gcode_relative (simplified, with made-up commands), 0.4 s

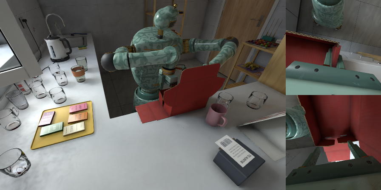R 513 -115 917, -1 0 -100, 100 7 -1, 90. L 475 116 826, -34 0 -94, 1 100 0, 9. Base. Camera 1050 -440 1369, -75 26 -61, 33 94 -1

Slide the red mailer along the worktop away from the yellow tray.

T1 G91 G1 X-10.0 Y-40.0 Z-4.4 A1.5 B-4.5 C8.9 S54.7
T2 G91 G1 X0.5 Y0.2 Z-5.3 A0.0 B0.0 C0.0 S0.5
